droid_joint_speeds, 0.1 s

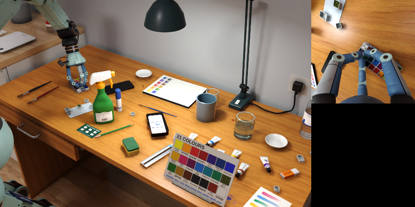R joints -10 52 84 -25 54 -38, 490 13 780, -20 -36 -91, 36 84 -41, 9, tips 0 -11 144, 12 4 146, -14 4 146. Torso joints 271. Base. Camera -486 -1078 1615, 68 47 -56, 56 -83 -1

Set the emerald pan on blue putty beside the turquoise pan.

[-0.02, 0.01, 0.06, -0.10, -0.11, 0.15, 1.00, 0.000, 0.000, 0.000, 0.000, 0.000, 0.000, 0.000, 0.000, 0.000, 0.000, 0.000, 0.000, 0.00]
